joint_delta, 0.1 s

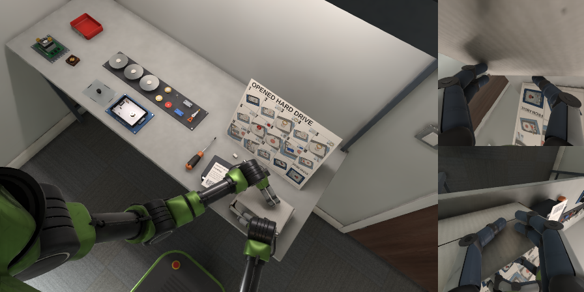R joints -22 -5 98 -12 -85 -69, 455 -29 941, 16 53 -83, -14 85 51, 13, tips 0 -16 146, 12 15 146, -12 12 147. L joints -21 18 68 -7 -61 -92, 600 -47 943, 9 -62 -78, 58 67 -47, 74, tips 0 45 146, 12 -46 146, -12 -45 146. Torso joints 813. Base. Camera 205 -35 2034, 35 23 -91, 62 -78 5

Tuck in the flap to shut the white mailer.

R494481529499488504501t500500500i500500500m500501500 L481457531444567540499t500499500i500501501m500500500 B500500500
